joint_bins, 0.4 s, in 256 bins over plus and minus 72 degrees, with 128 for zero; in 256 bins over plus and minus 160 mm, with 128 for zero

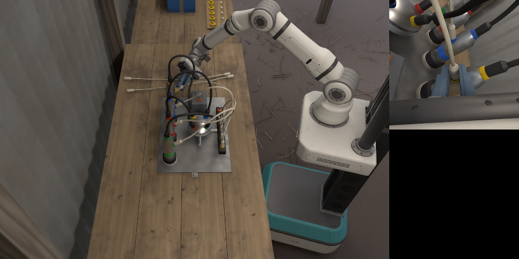R joints 14 56 83 -105 -81 -16, 702 59 979, 15 94 -30, 56 17 81, 14. Torso joints 531. Base. Camera 332 1122 2057, 18 -61 -77, -96 -28 0

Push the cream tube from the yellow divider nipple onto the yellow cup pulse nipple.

128 129 127 128 128 128 67 128 128 128 128
